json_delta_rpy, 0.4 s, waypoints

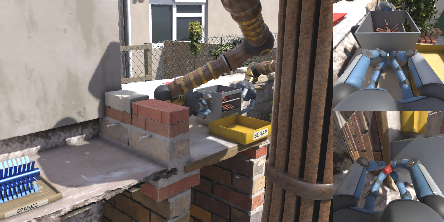R 647 -312 28, -30 71 -63, 65 64 41, 27, tips 0 -25 177, 24 0 176, 0 22 175, -23 0 176. L 584 -77 89, 24 -90 -35, -62 -42 66, 22, tips 0 21 178, 21 0 179, 0 -21 179, -21 0 179. Base. Camera -693 857 488, 84 -48 -25, -50 -87 -1

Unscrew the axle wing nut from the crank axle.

{"right": {"position": {"x": -1.6, "y": 4.0, "z": -0.4}, "rotation": {"roll": 0.2, "pitch": 0.0, "yaw": 0.0}, "grip": 0.18, "thumb": {"thumb_x": 0.0, "thumb_y": -0.9, "thumb_z": 1.8}, "index": {"index_x": 2.2, "index_y": 0.0, "index_z": 2.5}, "middle": {"middle_x": 0.2, "middle_y": 3.3, "middle_z": 3.1}, "ring": {"ring_x": -3.6, "ring_y": 0.0, "ring_z": 2.3}}, "left": {"position": {"x": 0.2, "y": 0.0, "z": 0.0}, "thumb": {"thumb_x": 0.0, "thumb_y": 0.9, "thumb_z": 0.7}, "index": {"index_x": -0.1, "index_y": 0.0, "index_z": 0.0}, "middle": {"middle_x": 0.5, "middle_y": -0.4, "middle_z": -0.5}, "ring": {"ring_x": 0.1, "ring_y": -0.1, "ring_z": 0.0}}, "base": {"forward": 0.0, "left": 0.1, "turn_left": 0.0}}
